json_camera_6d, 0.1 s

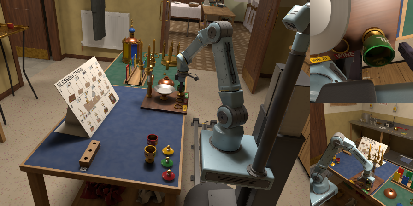R 165 -94 1548, -5 88 48, 17 -47 87, 64. Base. Camera 731, 6 -88 -48
{"arm": {"position": [0.165, -0.094, 1.548], "rotation": [-0.984, -0.124, 0.127, 0.171, -0.467, 0.868], "gripper": 0.064}, "base": [0.000, 0.000, 0.000]}

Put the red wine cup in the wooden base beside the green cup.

{"arm": {"position": [0.165, -0.117, 1.527], "rotation": [-0.984, -0.124, 0.126, 0.170, -0.468, 0.867], "gripper": 0.064}, "base": [0.000, 0.000, 0.000]}
